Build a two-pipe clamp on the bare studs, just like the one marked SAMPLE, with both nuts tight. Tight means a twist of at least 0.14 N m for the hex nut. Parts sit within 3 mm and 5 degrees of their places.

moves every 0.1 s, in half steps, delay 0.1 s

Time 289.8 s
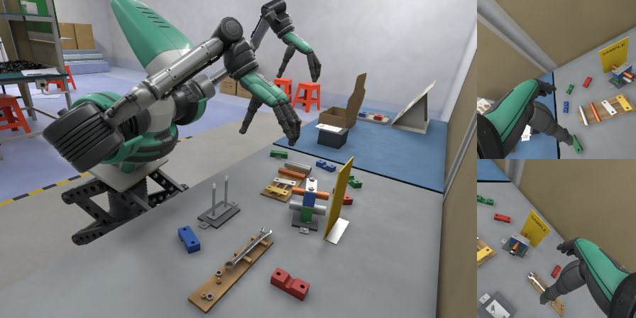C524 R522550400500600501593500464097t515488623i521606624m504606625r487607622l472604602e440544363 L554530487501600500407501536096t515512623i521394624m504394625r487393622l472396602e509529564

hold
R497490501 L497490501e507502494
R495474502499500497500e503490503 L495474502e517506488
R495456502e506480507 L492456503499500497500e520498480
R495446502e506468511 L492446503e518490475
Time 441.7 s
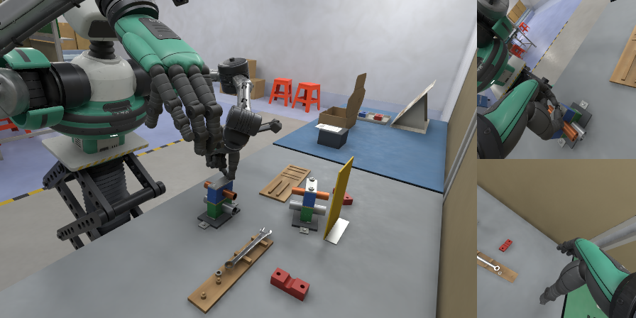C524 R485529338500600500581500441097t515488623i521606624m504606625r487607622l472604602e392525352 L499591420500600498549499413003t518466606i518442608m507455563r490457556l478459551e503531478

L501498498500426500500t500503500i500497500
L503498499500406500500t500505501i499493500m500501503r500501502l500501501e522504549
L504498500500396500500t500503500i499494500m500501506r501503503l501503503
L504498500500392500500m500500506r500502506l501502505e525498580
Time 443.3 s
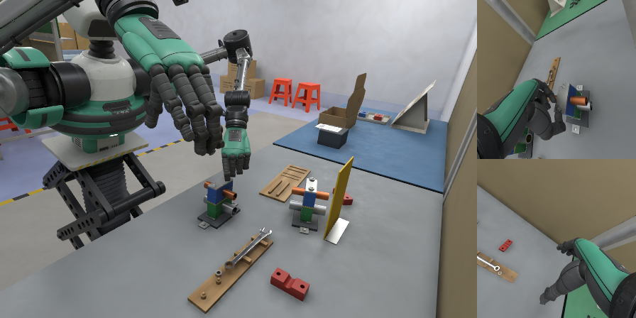C524 R485529338500600500581500441097t515488623i521606624m504606625r487607622l472604602e392525352 L501591421500600499491501600011t518472606i517435608m506457574r490460566l479461559e504510523

L502498501500426500500e515536496
L502498501498418499500e519544478
L500498500500406500500
L498498499500396500500
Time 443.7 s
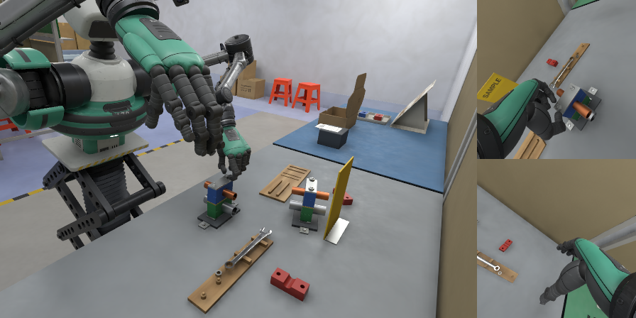C524 R485529338500600500581500441097t515488623i521606624m504606625r487607622l472604602e392524352 L501591421500600499437501578011t518472606i517435608m506457574r490460566l479461559e507517518

L496500500500392500500e494484396
L496500500502390501500
L496500500503390499500e483498391
L493500501504390500500e475496399
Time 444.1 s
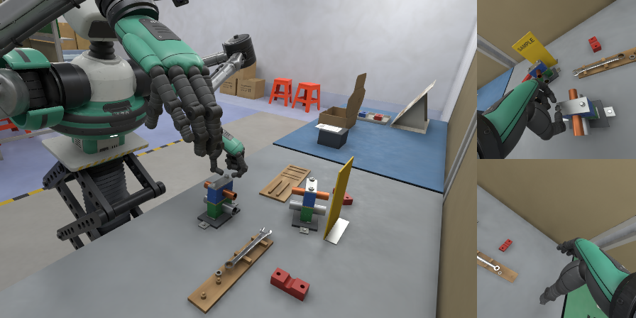C524 R485529338500600500581500441097t515488623i521606624m504606625r487607622l472604602e392525352 L500591421499600498400500509011t518472606i517435608m506457574r490460566l479461559e506515497

L493500501504390502500e476506412
L494500499502394501500e473502424
L496502498502408501500e473494439
Re500500500 L499498497502430501500e471484456
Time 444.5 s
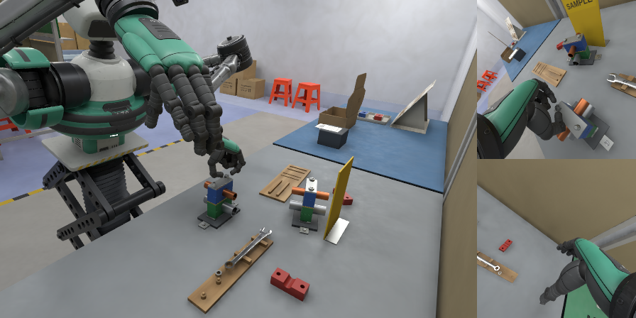C524 R485529338500600500581500441097t515488623i521606624m504606625r487607622l472604602e392525352 L500591421500600499419499441011t518472606i517435608m506457574r490460566l479461559e502515483

L497500501502462501500
hold
hold
hold
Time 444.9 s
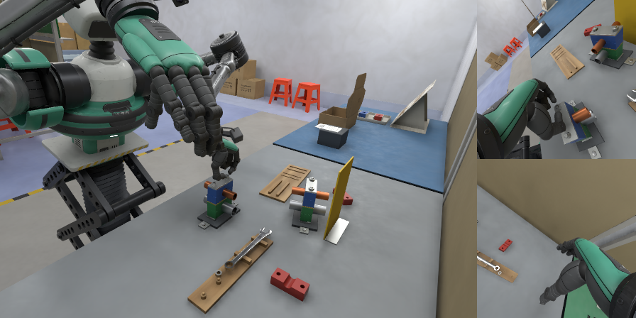C524 R485529338500600500581500441097t515488623i521606624m504606625r487607622l472604602e392525352 L499591421500600500443500418011t518472606i517435608m506457574r490460566l479461559e498514477

Lt500497500i501504500
L500500500497502501500t500495500i501505500
L502500501497504501500i501506500
L502498501500506500500i500506500
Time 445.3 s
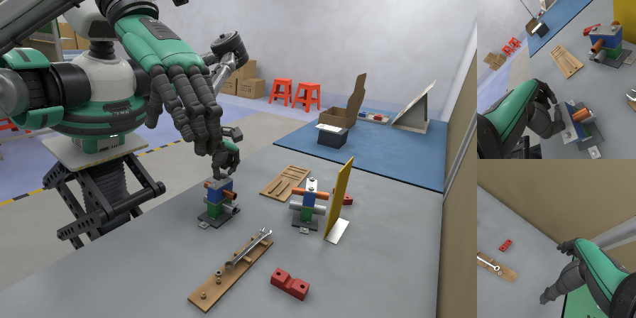C524 R485529338500600500581500441097t515488623i521606624m504606625r487607622l472604602e392525352 L499592421500600498441498419005t518468606i518439608m506457574r490460566l479461559e498513478

L500498500501512498500i500506500
L498500499500522500500t500498500i501506500
L500500500500540500500t500497500i500500499e500482515
L500500500500560500500t500500499i501503498
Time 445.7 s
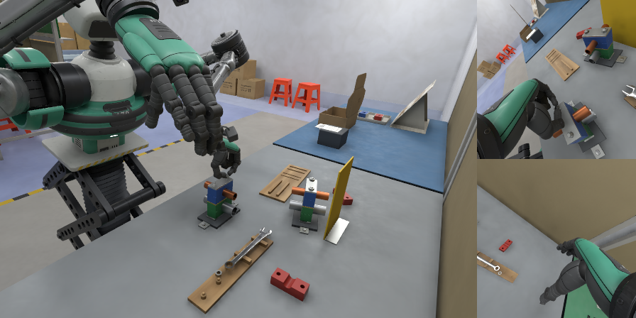C524 R485529338500600500581500441097t515488623i521606624m504606625r487607622l472604602e392525352 L500591421500600499428499431002t518466607i519442609m506457574r490460566l479461559e498511480

L500500500500580500500t500497497i501506496m500500499r500500499l500499499
L502500501500594500500m500500497r500500497l500499498e515480559
L502500501500604500500l500500497
L503500499500610500500t501496498i501507497m500500497r500500497l500500498e519488590
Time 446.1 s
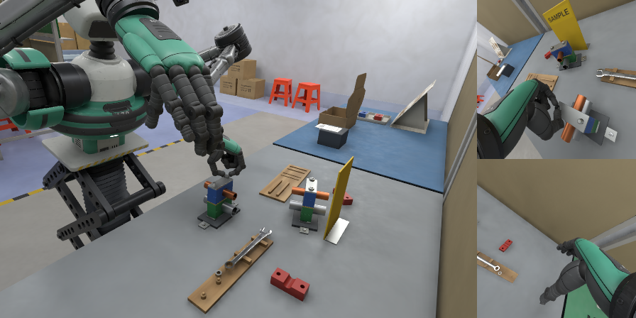C524 R485529338500600500581500441097t515488623i521606624m504606625r487607622l472604602e392525352 L500591421500600499400499492002t517466606i519443608m506457571r490460563l479461557e502507492

L501500498500612500500t501495498m500500497r500500497l500500498
L501500498499612502500t501494497i501508496m500500497l501499498e517512604
L500500500499610502500m500500497r500499497l501499498
L500500500498606499500t502493496i502509496m500500497l500499498e504520583
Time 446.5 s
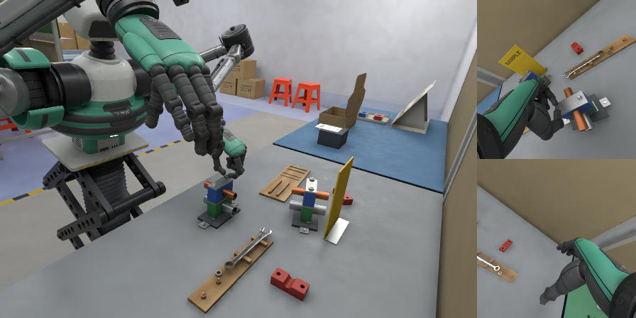C524 R485529338500600500581500441097t515488623i521606624m504606625r487607622l472604602e392525352 L501591421499600500428499569002t517466606i518443608m506456568r490459560l479460554e505509514

L500500500498590499500t502492495i502509495m500500497r500499498l500499498
L500502500500576500500t502491495i502510495r500499498
L500502500500568500500m500499498l500499498
L500500500499566502500e511542518
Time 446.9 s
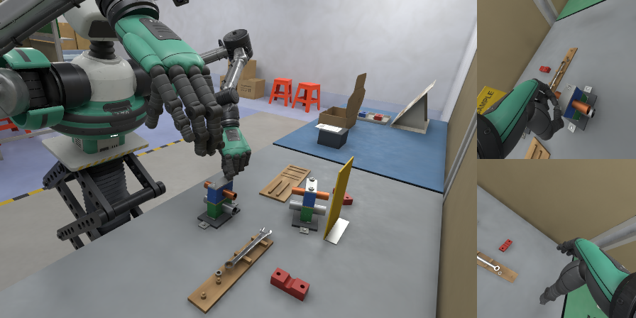C524 R485529338500600500581500441097t515488623i521606624m504606625r487607622l472604602e392525352 L501591420500600500481500598002t517466606i519443608m506456564r490458558l479459552e505512523

L500500500499566502500m500499498r499499498e520574518
L500502500500566500500e520584509
L500502500501570498500e518584495
L500502500500584500500
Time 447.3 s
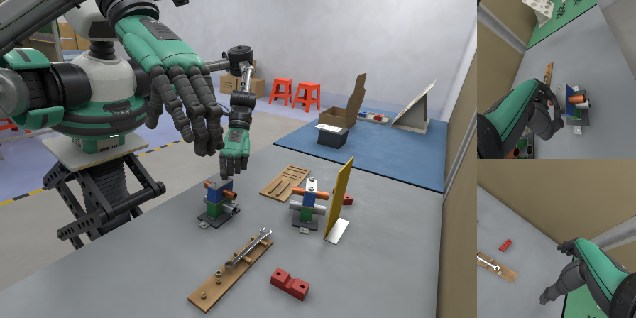C524 R485529338500600500581500441097t515488623i521606624m504606625r487607622l472604602e392525352 L501591420501600500531500595002t518466607i519443609m506455563r490457556l478458551e509529525

L500502500502598501500
L500502500502606501500
L498502499500612500500
L497502501500614500500
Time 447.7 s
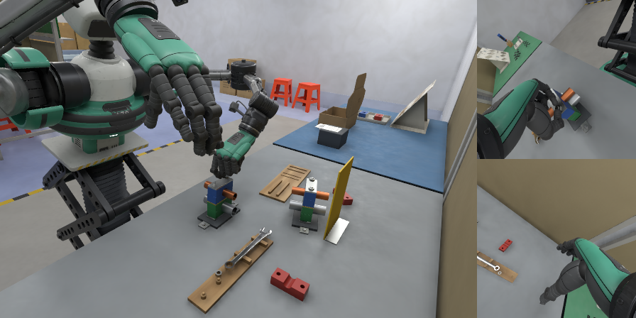C524 R485529338500600500581500441097t515488623i521606624m504606625r487607622l472604602e392524352 L500591419501600499589499546002t518466607i519443609m506455563r490457556l478458551e511537510

L499502502500614500500e489506394
L499502502502614501500e481490392
L499502502503612499500
L499502502501612498500e473486415
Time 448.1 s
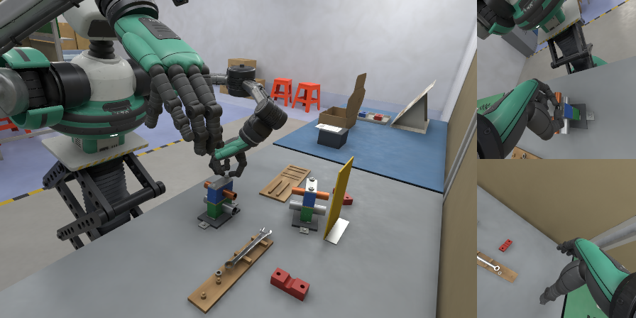C524 R485529338500600500581500441097t515488623i521606624m504606625r487607622l472604602e392525352 L499591420500600499593499464002t518466607i519443609m506455563r490457556l478458551e508537489

L499502502501610498500e471472432
L499502502502596496500e473458448
L500502500502574496500e478460461
L500502500501542498500
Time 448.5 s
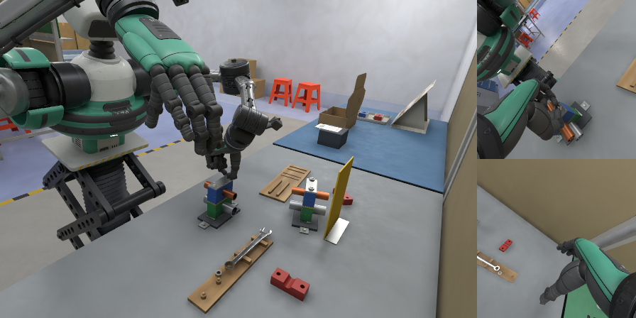C524 R485529338500600500581500441097t515488623i521606624m504606625r487607622l472604602e392524352 L499591420500600498548499412002t518466606i519443608m506455563r490457556l478458551e503530478

L500502500501516498500
hold
hold
L501502498501498498500t501493496i501507496
L501502498501494498500t500498499i500503499
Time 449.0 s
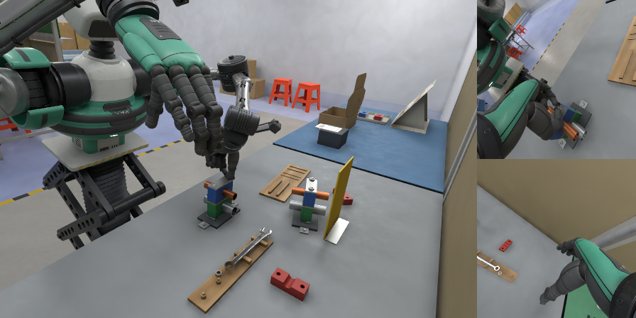C524 R485529338500600500581500441097t515488623i521606624m504606625r487607622l472604602e392525352 L499591420500600499542499409002t518466606i519443608m506455563r490457556l478458551e502529477

L501502498501484498500t500501500i500499500
L501502498501472498500t500502500
L501502498501448498500t500503500i500498500e509504515
L503500499501426498500t500503500i500497500
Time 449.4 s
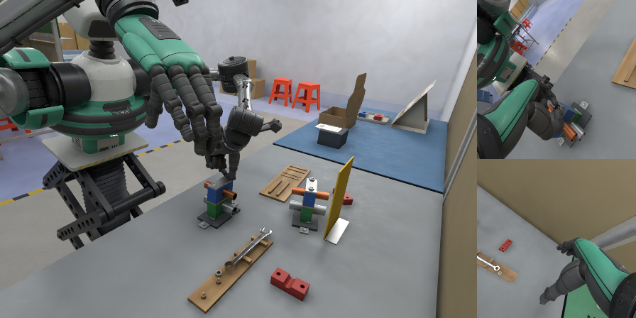C524 R485529338500600500581500441097t515488623i521606624m504606625r487607622l472604602e392525352 L499592420500600499556499417004t518468606i519442608m506455563r490457556l478458551e503531479

L503498499500408500500t500505500i499492500m500500502r500501501l500501501e522504549
L503498499500396500500t500503500m500501506r501503503l500500503
L503498499500392500500m500502507r500502506l501502505e526500584
L504498500500392500500t499499500i499499499m500501507l500501503e522490593
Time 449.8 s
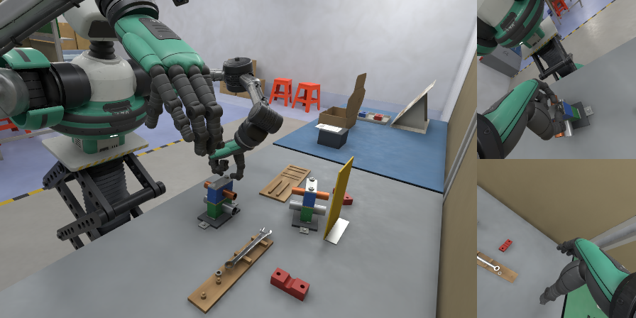C524 R485529338500600500581500441097t515488623i521606624m504606625r487607622l472604602e392525352 L500592419501600500597499474012t518472606i518434608m506456567r490460558l478459553e508531492

L504498502498390499500m500500505r500500503l501502503
L502498501498390499500i500501500m500499504r500500502l501502503e509486605
L503498503499390502500r500500502l501501503
L501498503497392501500r500500502e492466586
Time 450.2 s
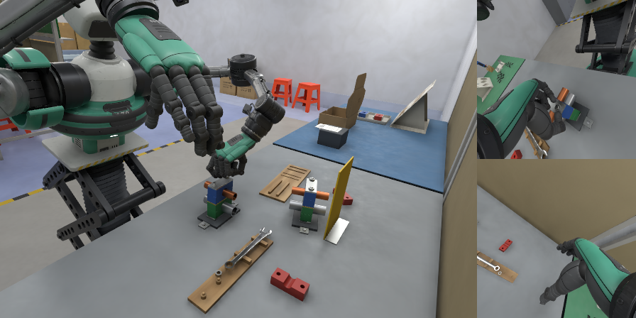C524 R485529338500600500581500441097t515488623i521606624m504606625r487607622l472604602e392525352 L501591419501600500584499554011t517471606i517434608m506456573r490460563l479462558e510528513

L501498503498402499500r500500502
L499498502498412499500r500500502l500500501
L497498501500422500500e478430521
L498498499500434500500e472414494
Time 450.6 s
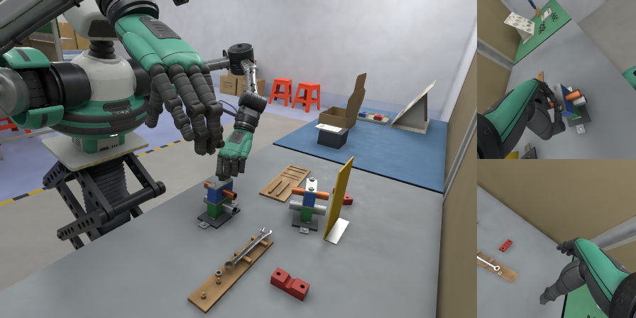C524 R485529338500600500581500441097t515488623i521606624m504606625r487607622l472604602e392525352 L501591420500600500528500596011t517471606i518435608m506456574r490460566l479461559e507517523

L501498503500442500500
L501498503500444500500e478446486
L499498502500442500500e493482492
L497500501500436500500e508516497
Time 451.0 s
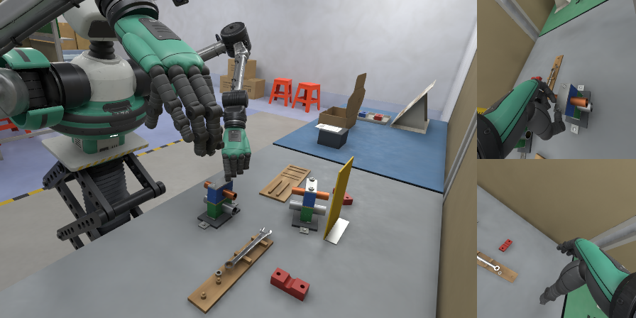C524 R485529338500600500581500441097t515488623i521606624m504606625r487607622l472604602e392524352 L501591420500600500485500599011t517471606i518435608m506456574r490460566l479461559e502505520

L499500502500430500500e519540497
L502498501500422500500e517534477
L502498501500408500500
L498498499500396500500
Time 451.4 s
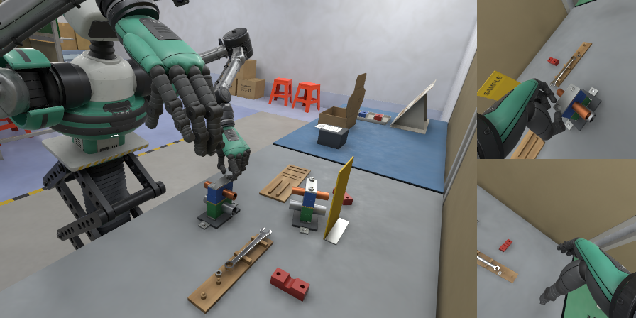C524 R485529338500600500581500441097t515488623i521606624m504606625r487607622l472604602e392524352 L501591421499600500435500576011t517471606i518435608m506456574r490460566l479461559e505511515

L496500500500390500500e490486397
L496502500502390501500
L496502500503390499500e479496396
L496500500503390499500
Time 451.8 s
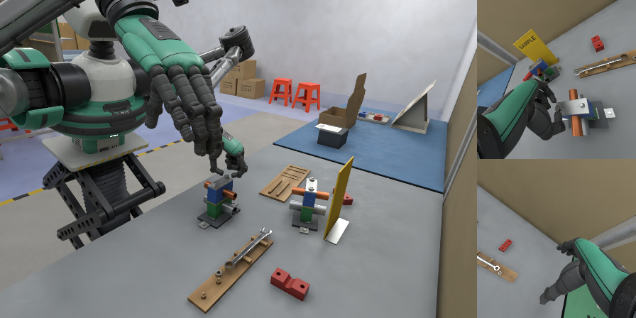C524 R485529338500600500581500441097t515488623i521606624m504606625r487607622l472604602e392525352 L500591421499600498401499515011t517471606i518435608m506456574r490460566l479461559e504509500

L496500500502390501500e474508416
L495502502501396503500
L496500500502412501500
L496502498502436501500e491518467
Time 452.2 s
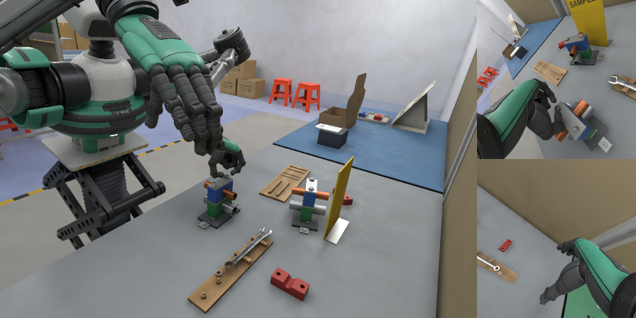C524 R485529338500600500581500441097t515488623i521606624m504606625r487607622l472604602e392524352 L500591421500600498421499439011t517471606i518435608m506456574r490460566l479461559e500511482

L498500499502468501500
hold
hold
hold
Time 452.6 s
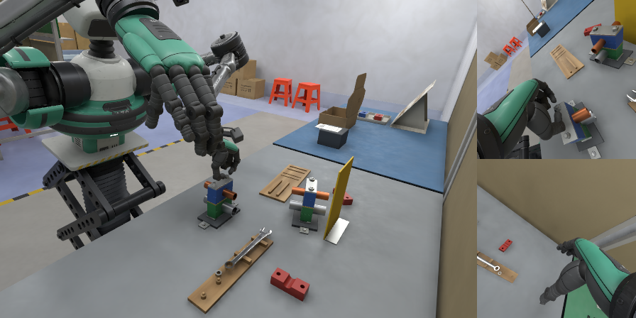C524 R485529338500600500581500441097t515488623i521606624m504606625r487607622l472604602e392524352 L499592421500600499443499418011t517471606i518435608m506456574r490460566l479461559e498514477

Lt500496500i500505500
L500500500498502499500t500495500
L500500500498504499500i501505500
L500498500500506500500i501506500
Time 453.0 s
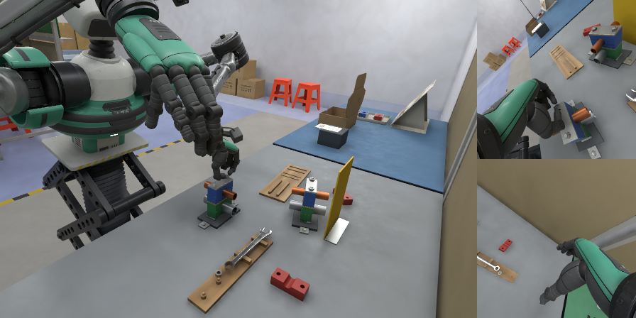C524 R485529338500600500581500441097t515488623i521606624m504606625r487607622l472604602e392524352 L499592421500600498441499419004t517467606i518439608m506456574r490460566l479461559e498514478

L499498502500512500500
L499500502500522500500t500498500i500501499
L500500500500540500500t501500500i500501499
L502500501500560500500t501498498i501505497m500500499r500500499e504480526
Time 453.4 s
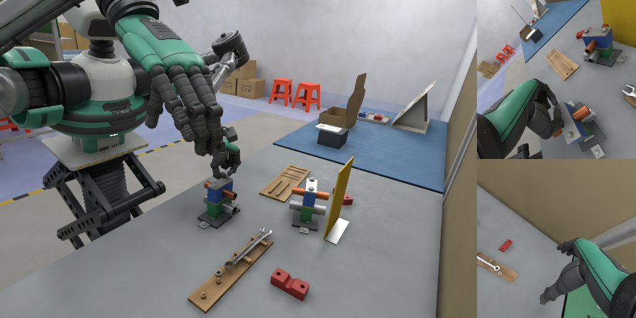C524 R485529338500600500581500441097t515488623i521606624m504606625r487607622l472604602e392524352 L499592421500600499428499431002t517466607i518441608m506456574r490460566l479461559e499512480

L502500501500580500500m500500498r500499498l500499498
L503500499500594500500t500497498i501506498m500500497r500500497
L503500499500604500500m500500497r500500497l501500497e518482576
L503500499500610500500t500496498i501507498m500500497r500500497l501499498
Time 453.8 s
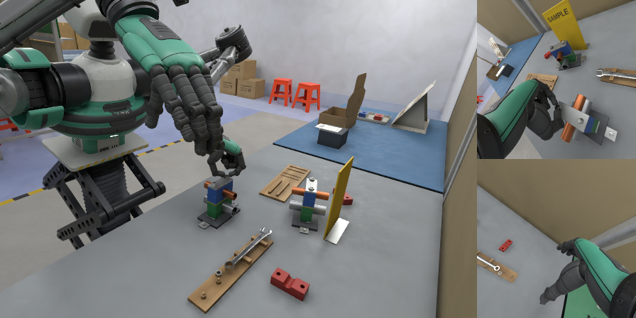C524 R485529338500600500581500441097t515488623i521606624m504606625r487607622l472604602e392525352 L500592421499600499402499482003t517467606i519442608m506456571r490460564l478461558e501509488

L501500498500610500500t501495497i501507497m500500497l501499498e517498598
L501500498500610500500t501494496i501508496m500500497r500499498l500500498
L501500498500610500500t501493496m500500497r500499498l500500498e510516599
L500500500500606500500
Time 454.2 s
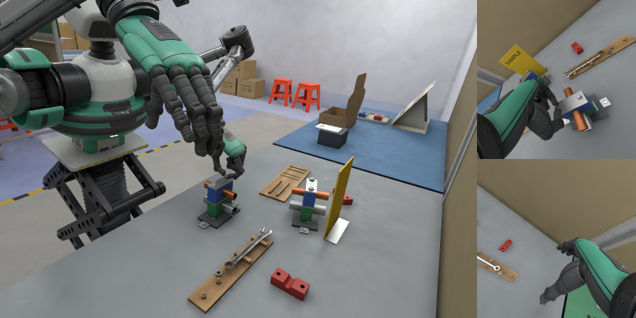C524 R485529338500600500581500441097t515488623i521606624m504606625r487607622l472604602e392525352 L501591421499600500421500561003t517467607i518442608m506456568r490459561l479460555e505509509

L500500500500592500500t501492495i502509495m500500497r500499498l500499498
L500500500499576502500e498508534
L500500500499568502500t501491495i502510495m500499498r500499498l500499498
L498500499500566500500e512544521
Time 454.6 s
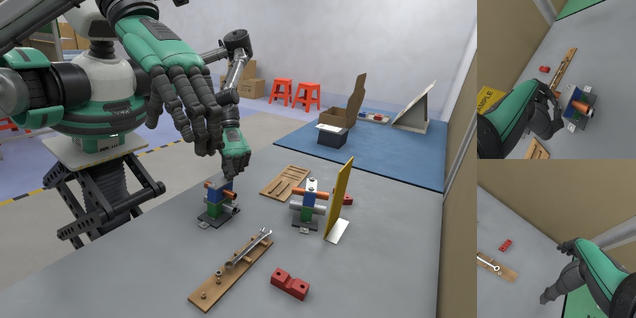C524 R485529338500600500581500441097t515488623i521606624m504606625r487607622l472604602e392525352 L501591420500600500482500598003t517466606i519442608m506456564r490458558l478459552e505512523

L498500499500566500500m500499499r499499498e524580520
L500500500499568502500e520584509
L500500500500574500500e518586490
L500502500501588498500
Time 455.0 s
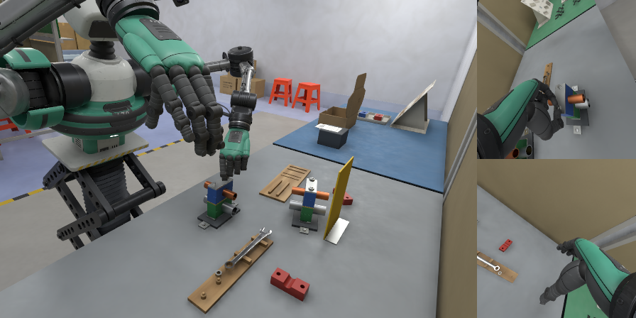C524 R485529338500600500581500441097t515488623i521606624m504606625r487607622l472604602e392525352 L501591420500600500533500595003t517467607i518442608m506455563r490457557l478459552e509529525

L500502500500600500500
L500502500500606500500
L498502499500610500500
L498502499500614500500e496512397
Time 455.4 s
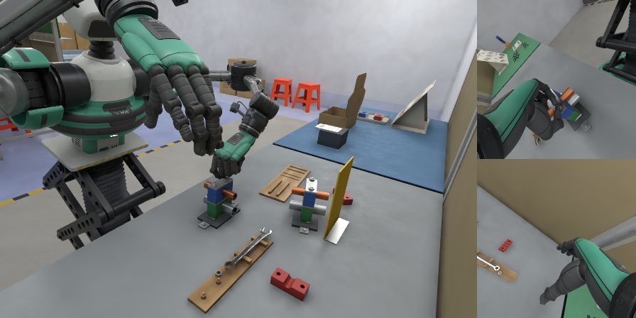C524 R485529338500600500581500441097t515488623i521606624m504606625r487607622l472604602e392525352 L500591420501600500589499545003t517466607i518442608m506455563r489457556l478459552e511538509

L497502501500614500500
L497502501501614498500e480490399
L499502502501614498500
L499502502502612496500e472480412
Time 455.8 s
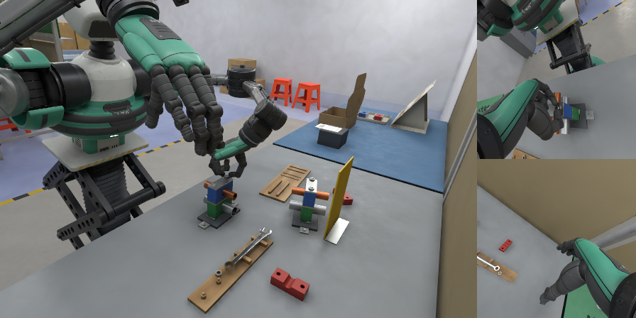C524 R485529338500600500581500441097t515488623i521606624m504606625r487607622l472604602e392525352 L499591420500600498592499462003t517466607i518442608m506455563r489457556l478459552e508537489

L499502502502608496500e471468428
L500502500503594497500e472460446
L500502500503572497500e478464461
L500502500502540496500
